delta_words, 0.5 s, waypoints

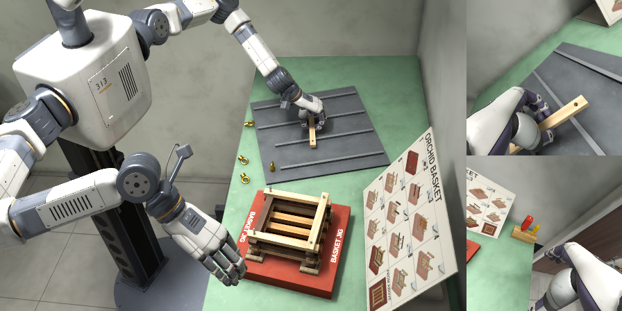R -133 770 511, 0 100 0, 87 0 -50, 96, tips 15 -12 123, 21 106 124, 4 106 125, -13 107 122, -28 104 102. L 135 1160 1282, 0 100 0, -100 0 8, 20, tips 15 -29 124, 24 -64 125, 6 -63 125, -10 -41 66, -21 -39 60. Base. Camera 1198, -9 70 71, 99 12 0

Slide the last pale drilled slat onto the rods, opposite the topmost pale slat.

R right 0 L down 4 close 18t500491498i500505500m500507499r500500499l501500500 B500499500
